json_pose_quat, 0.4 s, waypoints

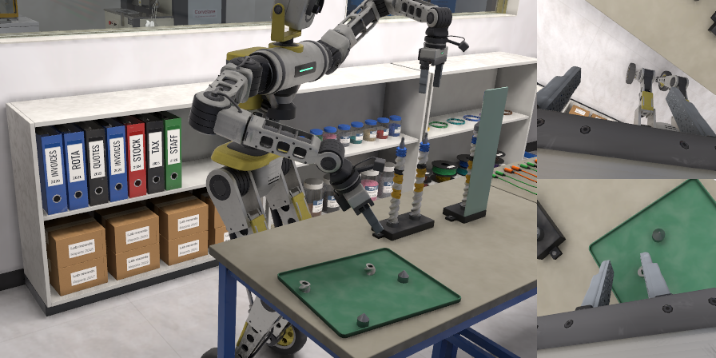R 505 -308 126, 42 40 -81, 68 -74 -1, 36. L 378 317 333, 0 0 -100, 0 -100 0, 110. Base. Camera 1030 -1572 741, -51 78 -36, 83 56 4
{"right": {"position": [0.505, -0.308, 0.126], "rotation": [0.116, -0.888, -0.343, -0.283], "gripper": 0.036}, "left": {"position": [0.378, 0.317, 0.333], "rotation": [0.000, 1.000, 0.000, 0.000], "gripper": 0.110}, "base": [0.000, 0.000, 0.000]}

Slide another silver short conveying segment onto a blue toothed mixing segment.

{"right": {"position": [0.514, -0.327, 0.056], "rotation": [0.148, -0.850, -0.386, -0.326]}}
